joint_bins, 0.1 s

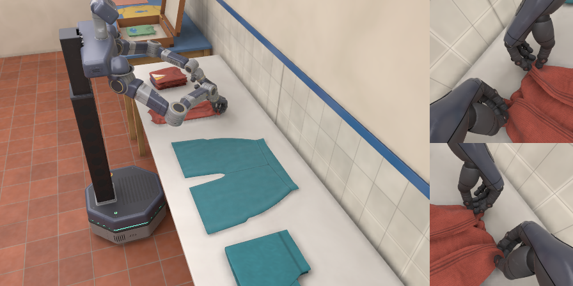R joints 36 67 -88 73 68 -47 5, 603 -104 25, -2 7 -100, 84 55 2, 0, tips 16 43 122, 21 58 125, 4 57 124, -13 53 122, -27 55 110. L joints 23 70 -91 72 57 -47 30, 605 21 24, -2 -7 -100, -89 46 -1, 0, tips 16 -44 122, 21 -58 126, 4 -51 124, -13 -51 122, -27 -53 109. Torso joints 541. Base. Camera -24 -1840 1226, 26 74 -62, 95 -33 1

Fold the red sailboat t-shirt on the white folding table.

129 130 127 130 129 128 130 0 128 128 128 128 128 128 128 128 128 128 128 128 128 127 128 129 129 129 130 128 126 129 0 128 128 128 128 128 128 128 128 128 128 128 128 128 128 128 129 128 128 128
